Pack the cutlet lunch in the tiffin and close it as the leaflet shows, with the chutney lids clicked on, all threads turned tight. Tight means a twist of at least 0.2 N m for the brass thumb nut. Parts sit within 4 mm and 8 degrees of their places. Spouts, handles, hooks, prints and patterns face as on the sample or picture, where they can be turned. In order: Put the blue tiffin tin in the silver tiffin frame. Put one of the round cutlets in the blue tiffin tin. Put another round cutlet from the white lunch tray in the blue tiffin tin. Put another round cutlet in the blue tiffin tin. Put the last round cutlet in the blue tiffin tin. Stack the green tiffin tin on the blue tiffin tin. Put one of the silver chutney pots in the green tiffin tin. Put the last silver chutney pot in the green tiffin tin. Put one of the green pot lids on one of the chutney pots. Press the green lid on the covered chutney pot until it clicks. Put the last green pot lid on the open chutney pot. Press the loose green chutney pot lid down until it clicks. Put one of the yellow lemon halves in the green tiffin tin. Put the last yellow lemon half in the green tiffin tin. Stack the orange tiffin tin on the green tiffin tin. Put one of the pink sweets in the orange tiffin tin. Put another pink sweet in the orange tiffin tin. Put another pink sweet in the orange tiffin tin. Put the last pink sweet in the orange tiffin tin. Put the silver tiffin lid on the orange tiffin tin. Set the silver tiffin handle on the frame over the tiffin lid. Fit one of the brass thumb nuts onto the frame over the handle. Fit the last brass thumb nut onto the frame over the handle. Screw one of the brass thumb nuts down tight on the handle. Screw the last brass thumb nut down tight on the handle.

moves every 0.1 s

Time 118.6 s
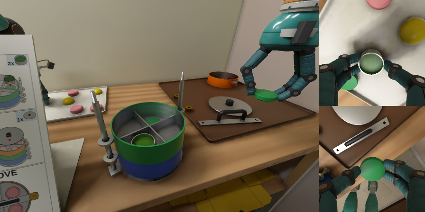C531 R560530314500600500593500464038t500472645i512527646m488527646e585461244 L385560361500600500583500444037t500527645i512473647m488474647e387460299 E530530

L500491500500499500500
L503481498501497500500
L517479492501496500500
L533483484501495501500
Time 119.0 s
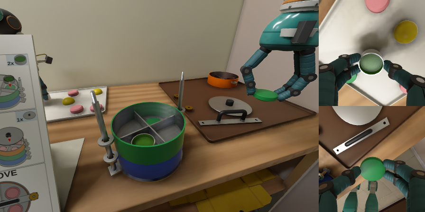C531 R560530314500600500593500464038t500472645i512527646m488527646e585461244 L388554359500600501585501447037t500527645i512473647m488474647e384455296 E530530

L543486480501494501500
L547486479501494501500
L549485478501494501500
L548485478502494500500
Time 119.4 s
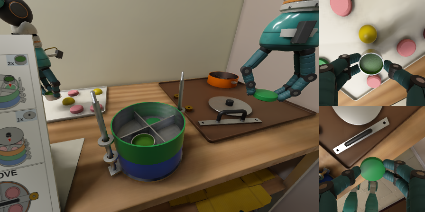C531 R560530314500600500593500464038t500472645i512527646m488527646e584461244 L404549352498600503588503453037t500527645i512473647m488474647e381450291 E530530

Re501500500 L549486478502493500500e502492499
L549486478501493501500e507492504
L549485479501494501500
L548485479501494500500
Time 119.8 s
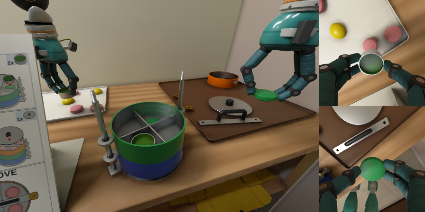C531 R560530314500600500593500464038t500472645i512527646m488527646e585461244 L428541341496600506592506462037t500527645i512473647m488474647e383447292 E530530

L548486478501493500500
L549486478502493500500
L549486478502494500500e524492517
L550485479502494500500
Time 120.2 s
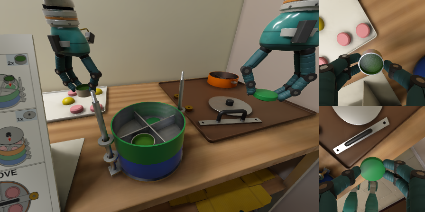C531 R560530314500600500593500464038t500472645i512527646m488527646e585461244 L449535331495599509596508471037t500527645i512473647m488474647e391444298 E530530

R500500500 L549485479501494501500
L549485478501493501500
L549485478502493500500
L549485478502494500500e542487515
